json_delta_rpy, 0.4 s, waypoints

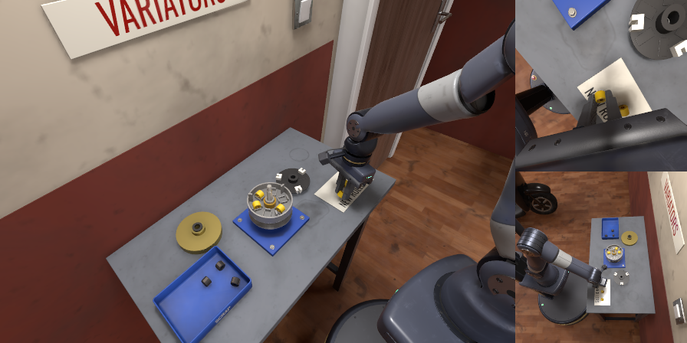R 434 29 31, 1 10 -99, 100 -4 0, 18. Camera 108 459 631, 63 -32 -71, -51 -86 -6

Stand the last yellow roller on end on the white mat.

{"arm": {"position": {"x": -1.0, "y": -1.7, "z": -2.0}, "rotation": {"roll": 16.7, "pitch": -0.8, "yaw": 0.4}, "grip": 0.00}}
